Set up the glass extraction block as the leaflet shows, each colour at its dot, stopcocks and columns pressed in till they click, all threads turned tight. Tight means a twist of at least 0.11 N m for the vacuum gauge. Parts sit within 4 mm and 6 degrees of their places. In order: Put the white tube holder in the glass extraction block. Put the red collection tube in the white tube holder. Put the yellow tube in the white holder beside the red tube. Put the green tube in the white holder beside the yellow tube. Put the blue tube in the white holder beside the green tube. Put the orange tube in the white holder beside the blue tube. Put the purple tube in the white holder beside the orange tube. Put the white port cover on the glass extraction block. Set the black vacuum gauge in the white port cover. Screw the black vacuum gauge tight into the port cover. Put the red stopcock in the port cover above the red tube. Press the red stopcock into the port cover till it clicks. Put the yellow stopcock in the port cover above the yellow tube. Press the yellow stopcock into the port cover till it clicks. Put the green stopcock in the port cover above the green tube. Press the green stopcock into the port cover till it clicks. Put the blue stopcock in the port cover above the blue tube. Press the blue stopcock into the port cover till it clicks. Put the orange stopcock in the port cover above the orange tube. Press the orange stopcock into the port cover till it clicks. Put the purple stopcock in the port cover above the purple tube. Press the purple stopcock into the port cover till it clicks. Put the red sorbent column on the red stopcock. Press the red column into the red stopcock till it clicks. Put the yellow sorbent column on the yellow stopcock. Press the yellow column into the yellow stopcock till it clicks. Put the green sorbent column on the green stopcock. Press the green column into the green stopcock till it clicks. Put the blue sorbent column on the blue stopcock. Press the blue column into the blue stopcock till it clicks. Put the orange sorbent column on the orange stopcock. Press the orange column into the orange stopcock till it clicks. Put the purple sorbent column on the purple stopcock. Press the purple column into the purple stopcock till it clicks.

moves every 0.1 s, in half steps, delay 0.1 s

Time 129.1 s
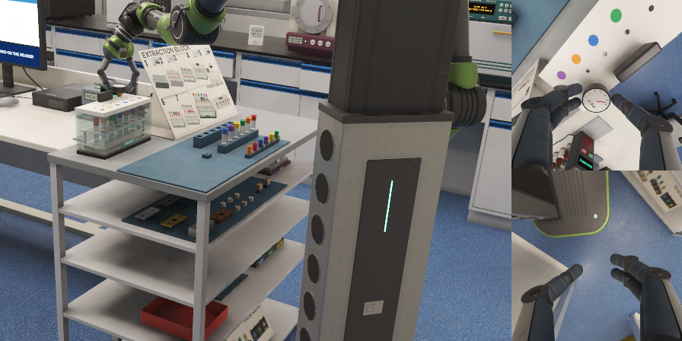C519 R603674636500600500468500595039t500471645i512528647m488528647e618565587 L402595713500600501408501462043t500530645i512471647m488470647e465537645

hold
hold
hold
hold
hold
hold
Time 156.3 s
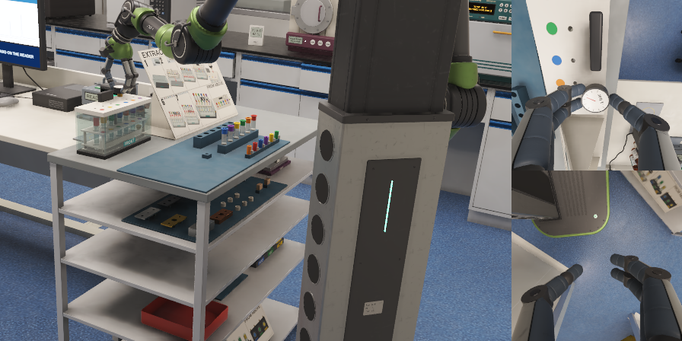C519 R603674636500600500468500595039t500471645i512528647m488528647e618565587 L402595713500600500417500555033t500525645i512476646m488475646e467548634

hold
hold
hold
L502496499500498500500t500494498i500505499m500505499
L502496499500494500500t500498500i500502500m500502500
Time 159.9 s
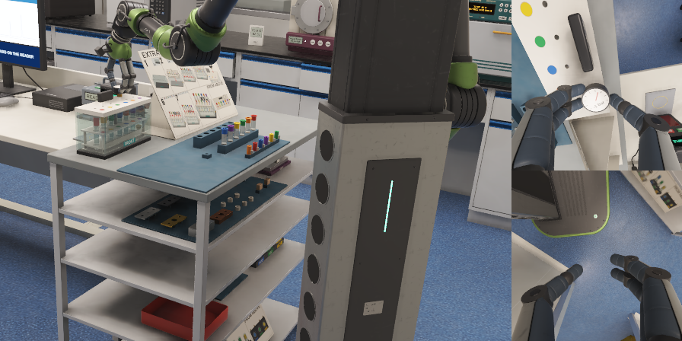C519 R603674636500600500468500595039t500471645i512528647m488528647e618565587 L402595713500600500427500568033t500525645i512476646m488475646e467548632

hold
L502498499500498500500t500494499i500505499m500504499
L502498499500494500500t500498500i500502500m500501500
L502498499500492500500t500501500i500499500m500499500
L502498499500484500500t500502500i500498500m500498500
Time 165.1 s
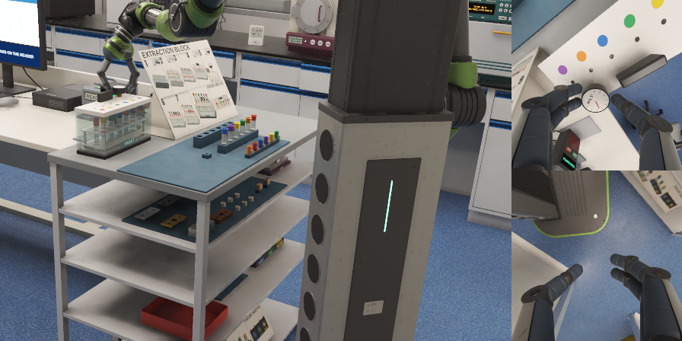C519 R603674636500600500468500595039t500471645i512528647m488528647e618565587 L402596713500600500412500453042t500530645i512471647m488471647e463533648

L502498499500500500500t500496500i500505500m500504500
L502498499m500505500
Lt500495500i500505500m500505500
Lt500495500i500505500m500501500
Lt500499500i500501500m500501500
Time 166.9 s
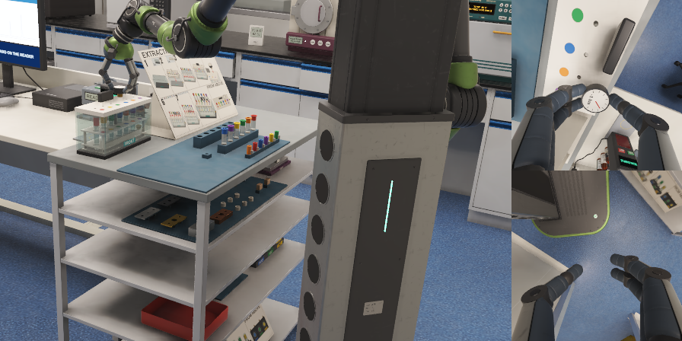C519 R603674636500600500468500595039t500471645i512528647m488528647e618565587 L402595713501600500403501523032t500525645i512476647m488476647e467545637

hold
Li500512497m500508498
hold
hold
Lt500491498i500510498m500505499
Lt500497499i500503499m500502499
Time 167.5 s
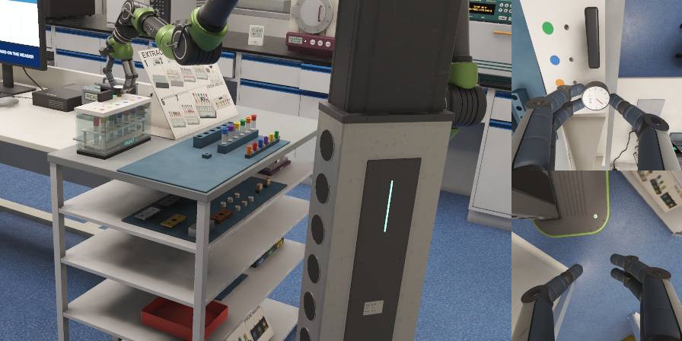C519 R603674636500600500468500595039t500471645i512528647m488528647e618565587 L402595714500600500415499552031t500525645i512475647m488478646e468548634

Lt500501500i500499500m500499500
Lt500502500i500498500m500498500
Lt500503500i500497500m500497500
Lt500503500i500496500m500497500
hold
Lm500497500
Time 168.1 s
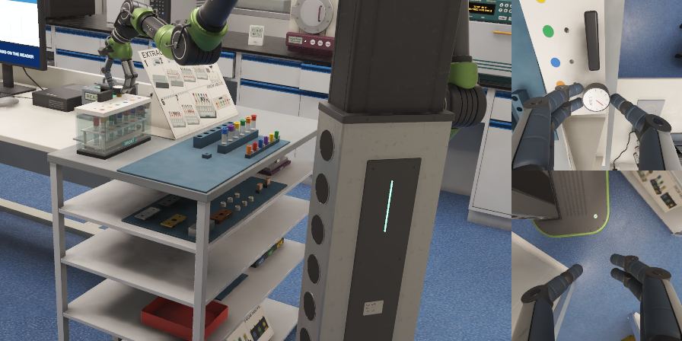C519 R603674636500600500468500595039t500471645i512528647m488528647e618565587 L402595713500600500415499553039t500529645i512472647m488474647e467548634

Lt500501500
L502486499
L502474499
L502464499i500501500
L503466497
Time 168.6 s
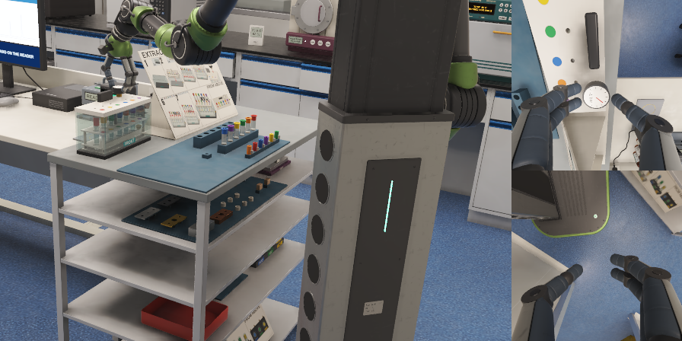C519 R603674636500600500468500595039t500471645i512528647m488528647e618565587 L402593713500600500415499553043t500530645i512470647m488471647e467548634

L503476497
hold
hold
L500498498
hold
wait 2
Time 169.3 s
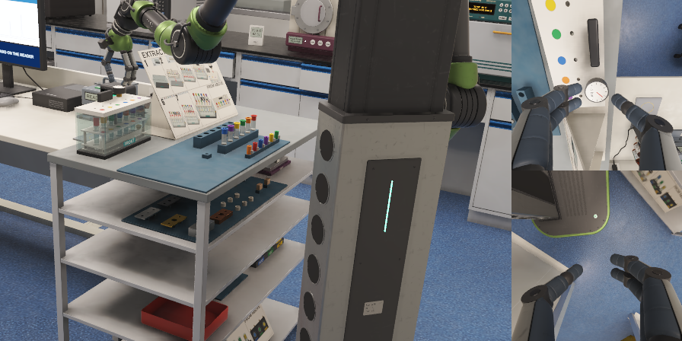C519 R603674636500600500468500595039t500471645i512528647m488528647e618565587 L402589713500600500415500553042t500530645i512471647m488471647e467547634

hold
L500500500
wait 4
L520488495t500492500i500509500m500509500
L540480489t500488500i500513500m500512500
L576482484500498500500t500491500i500508500m500508500
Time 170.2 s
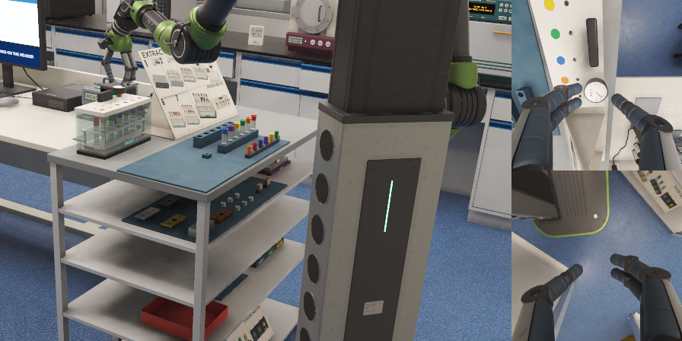C519 R603674636500600500468500595039t500471645i512528647m488528647e618565587 L402589713500600500415500553039t500529645i512472647m488472647e467547634

L605490477t500496499i500504499m500503499
L629504473498496500500t500498500i500503499m500503500
L637512471498496500500t500497499i500504499m500503499
L639518471t500493498i500506498m500506498
L639522471500496498500t500499500i500501500m500501500
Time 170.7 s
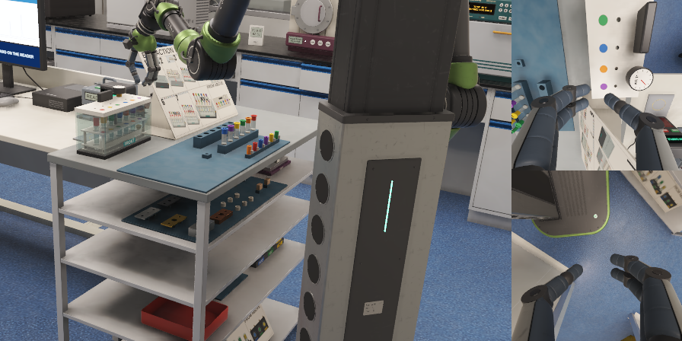C519 R603674636500600500468500595039t500471645i512528647m488528647e618565587 L423588709499600500414499551019t500519645i512483646m488482646e479557627

L637526471500496498500t500499500i500501500m500501500
L637528471500494498500t500503501i500498501m500497501
L637530473t500498500i500502500m500502500
L637532473498496500500t500494498i500505499m500505499
L637536473498496500500t500492497i500506498m500506498
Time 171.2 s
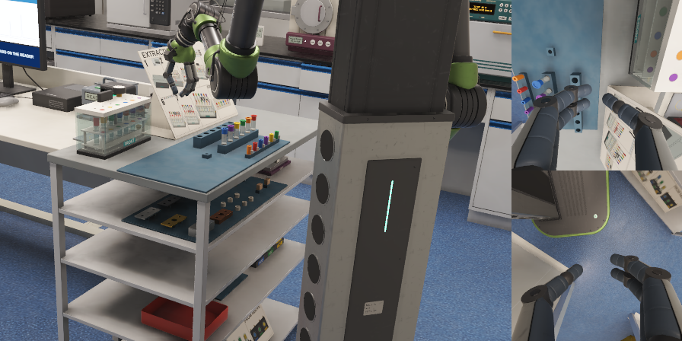C519 R603674636500600500468500595039t500471645i512528647m488528647e618565587 L453594703500600501412499548016t500517645i512485646m488483646e493565616

L635538470498496500500t500503502i500497501m500498501
L634540470500496498500t500506503
L633542472500496498500
L631546473500496498500
L629552473498496500500t500501500
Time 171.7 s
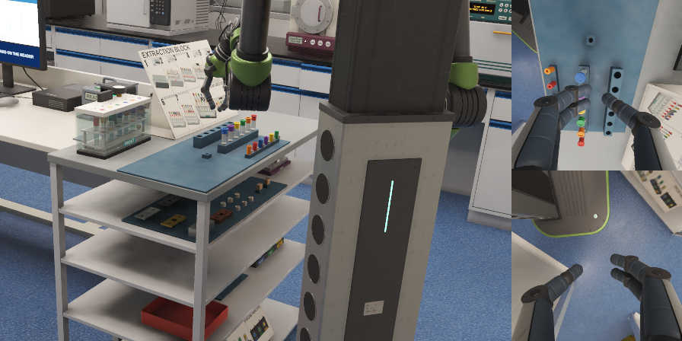C519 R603674636500600500468500595039t500471645i512528647m488528647e618565587 L481602698499600500411499546016t500517646i512484647m488484646e502568606

L620558475498496500500
L607564476
L575564482500498498500
L544558489
L516538494
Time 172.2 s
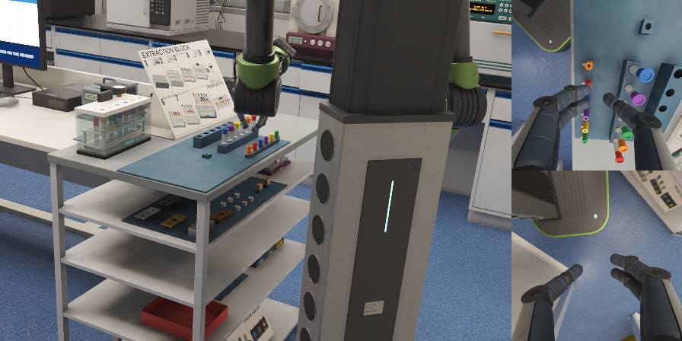C519 R603674636500600500468500595039t500471645i512528647m488528647e618565587 L506614693499600500410499543017t500518646i512483647m488484647e507570601

L505518497
hold
hold
hold
hold
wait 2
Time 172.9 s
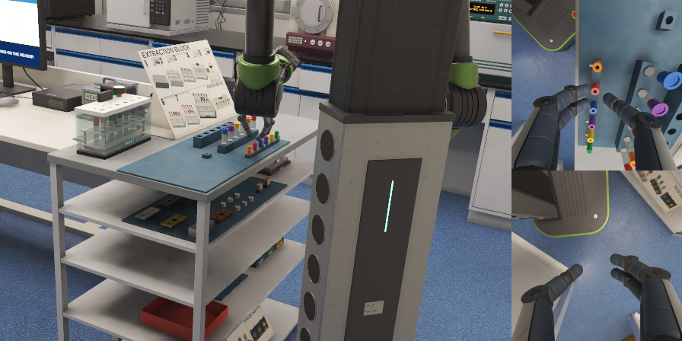C519 R603674636500600500468500595039t500471645i512528647m488528647e618565587 L508619693500600500410500543017t500518646i512483647m488484647e507570600

hold
hold
L498500500
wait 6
L500510498
L500522498
L500532498
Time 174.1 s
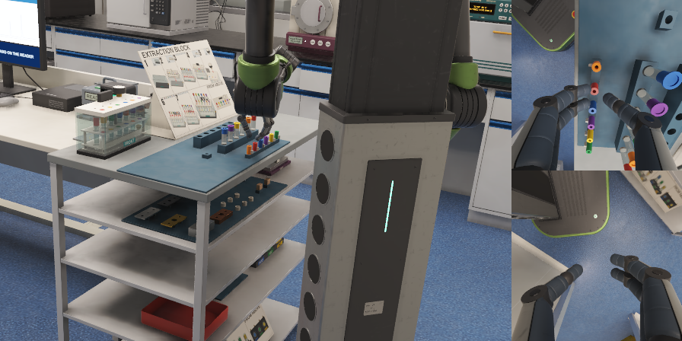C519 R603674636500600500468500595039t500471645i512528647m488528647e618565587 L508620693500600500410500543017t500518646i512483647m488484647e507570601

L500532498
L501522496
hold
L500502498
hold
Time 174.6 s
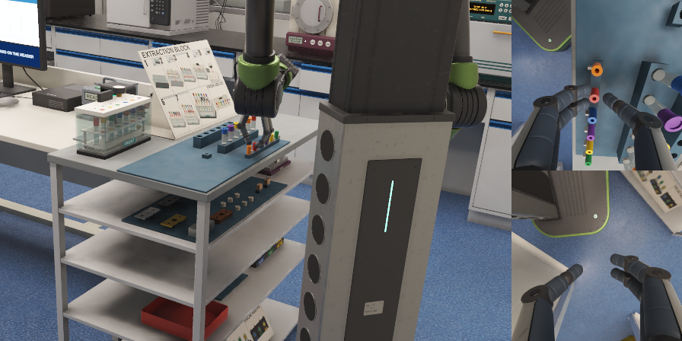C519 R603674636500600500468500595039t500471645i512528647m488528647e618565587 L508626693500600500410500543017t500518646i512483647m488484647e507570600

hold
Lt500495500i500504500m500504500
Li500505500m500505500
Lt500495500i500505500m500505500
Lt500495500i500505500m500505500
Lt500495500i500505500m500505500
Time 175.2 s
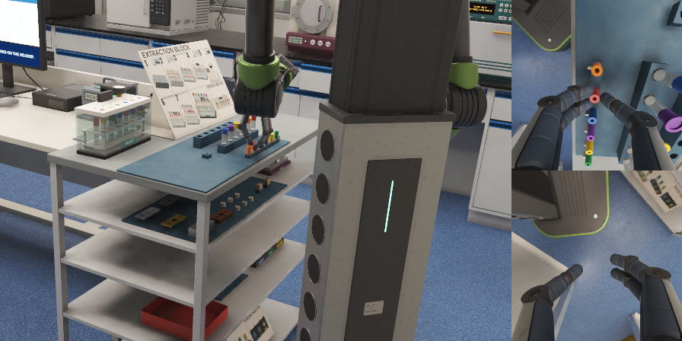C519 R603674636500600500468500595039t500471645i512528647m488528647e618565587 L508626693500600500410500543008t500513646i512488647m488488647e507570600

Lt500499500i500506500m500506500
Li500506499m500506499
Lt500496499i500503499m500502499
L499496498t500495498
L499480498m500501499
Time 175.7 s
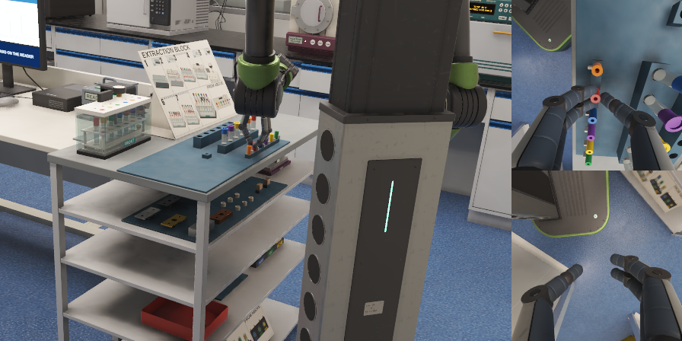C519 R603674636500600500468500595039t500471645i512528647m488528647e618565587 L508626693500600500410500543004t500512646i512491647m488491647e507570600

L495456497
L473430491
L448416485
L420418475500498500500
L400426470
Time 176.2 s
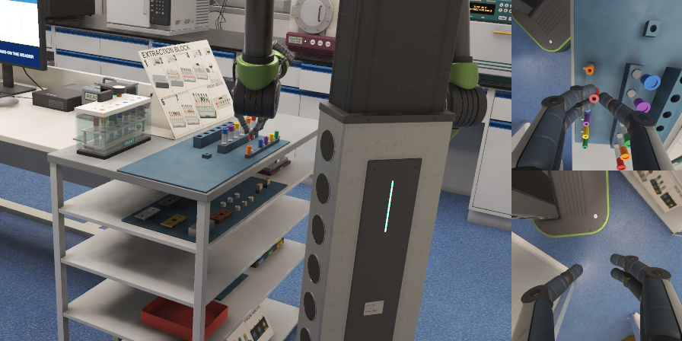C519 R603674636500600500468500595039t500471645i512528647m488528647e618565587 L503614691500600500410500543004t500511646i512490648m488490647e506570599

L385438467
L379446465
L377454465500498502500
L375460466
L374464468
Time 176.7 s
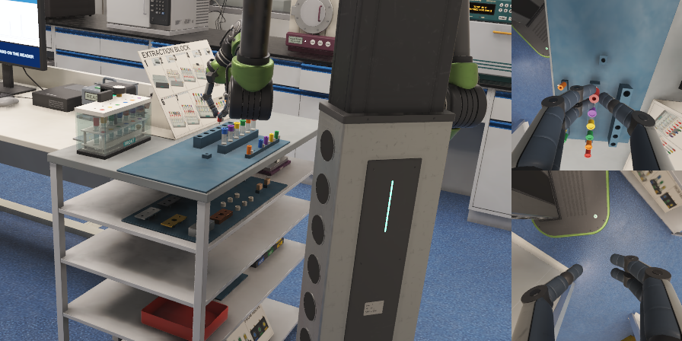C519 R603674636500600500468500595039t500471645i512528647m488528647e618565587 L481603685501600500409501542004t500511646i512490648m488490647e503571595

L372466467
L372468467500498500500
L372470467
L372472469
L371474471500498502500
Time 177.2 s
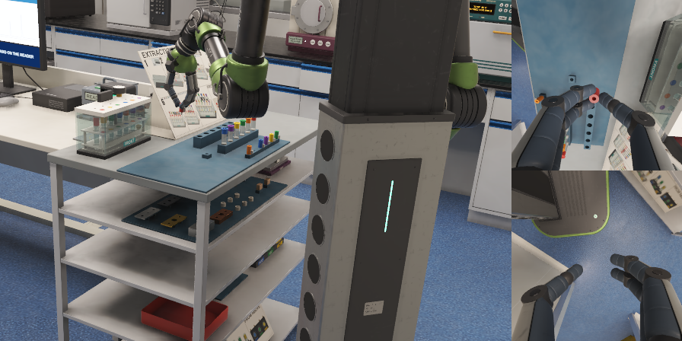C519 R603674636500600500468500595039t500471645i512528647m488528647e618565587 L451595678501600500409501541004t500511646i512490648m488490647e498570596

L369476473
L369478473
L368480475500498502500
L367482479
L368484483501498502500
